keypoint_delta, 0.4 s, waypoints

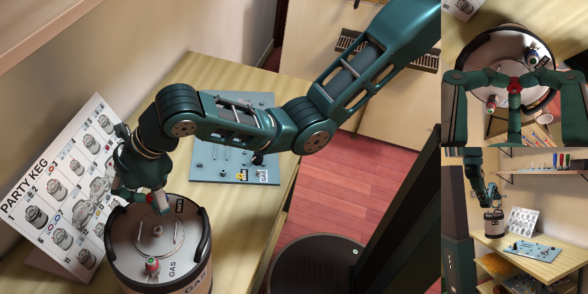R -131 614 427, 0 100 1, 100 0 7, 16, tips 0 -16 135, 14 8 135, -14 8 135. Base. Camera 1705, 0 73 68, 100 0 0

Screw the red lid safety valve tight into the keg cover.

R512511462514500496485500498t500507496i489493491m511493492 B500500500
